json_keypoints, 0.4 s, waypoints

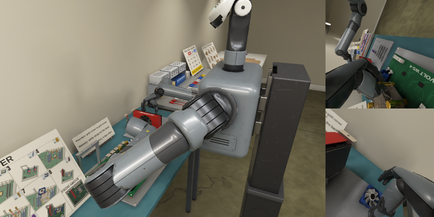R 585 -441 54, 0 1 -100, 100 -5 0, 76, tips 17 0 123, 28 93 125, 6 93 125, -13 41 67. L 423 -42 74, 43 -10 -90, 20 98 -1, 4, tips 19 -37 123, 25 -60 125, 6 -56 124, -13 -41 58. Base. Camera -33 741 702, 37 -83 -43, -91 -41 0
{"right": {"points": [585.0, -442.0, 174.5, 536.8, -438.9, 54.6, 632.4, -443.5, 54.3], "thumb": [16.7, 0.5, 123.4], "index": [27.8, 92.6, 124.9], "middle": [5.6, 92.8, 124.5], "ring": [-13.1, 40.6, 67.0]}, "left": {"points": [372.0, -29.7, 181.9, 425.9, -30.1, 74.0, 420.9, -53.9, 74.3], "thumb": [19.2, -37.3, 122.6], "index": [24.6, -59.7, 124.7], "middle": [5.6, -56.4, 124.4], "ring": [-13.3, -40.7, 58.4]}, "base": [0.0, 0.0, 0.000]}

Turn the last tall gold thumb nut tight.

{"right": {"points": [584.8, -442.3, 174.5, 536.6, -439.2, 54.7, 632.3, -443.8, 54.4], "thumb": [16.3, 0.5, 124.0], "index": [27.7, 92.8, 124.9], "middle": [5.6, 93.0, 124.5]}, "left": {"points": [387.6, -2.9, 181.4, 432.1, -31.0, 73.0, 418.7, -45.8, 73.2], "thumb": [18.4, -60.3, 112.6], "index": [23.6, -43.5, 118.5], "middle": [5.6, -43.6, 117.3], "ring": [-13.4, -42.1, 56.7]}, "base": [-0.1, 0.0, 0.000]}
